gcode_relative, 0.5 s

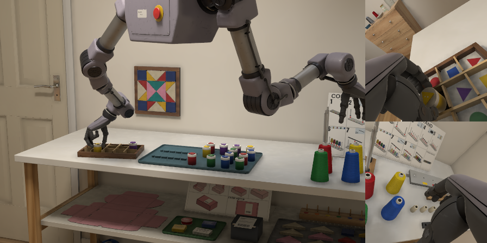R 576 -267 262, 0 0 -100, 100 0 0, 96, tips 15 -12 123, 26 105 124, 5 106 125, -16 106 122, -40 102 103. L 91 690 53, 0 0 -100, 78 -62 0, 30, tips 14 -23 125, 22 -69 126, 5 -68 125, -12 -43 55, -28 -40 51. Base. Camera -960 -1298 610, 60 78 -20, 79 -61 0

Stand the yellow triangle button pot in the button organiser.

T2 G91 G1 X0.0 Y0.0 Z0.0 A0.0 B0.0 C0.0 S33.7
T2 M100 (thumb) -1.1 13.9 2.4
T2 M100 (index) 1.1 -9.3 1.7
T2 M100 (middle) 0.0 -6.4 1.1
